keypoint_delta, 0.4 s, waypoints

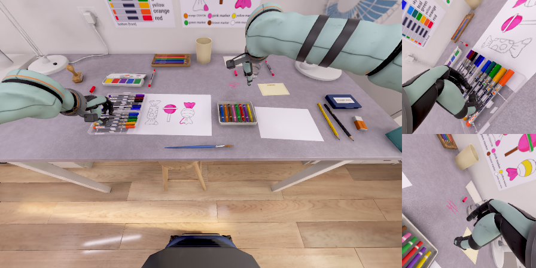R 168 290 434, 27 96 1, -2 0 100, 27, tips 13 12 104, 13 67 105, 5 37 62. L -312 351 297, -8 100 0, -7 -1 -100, 6, tips 15 -26 91, 15 -53 91, 5 -36 62. Base. Head 0 33. Camera 389, 0 83 55, 100 0 0

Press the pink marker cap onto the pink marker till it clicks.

R500499499500501495500501504t500501500i500500500m500500500 L500499499500501505500501496t500500500i499500500m500499499 B530500499
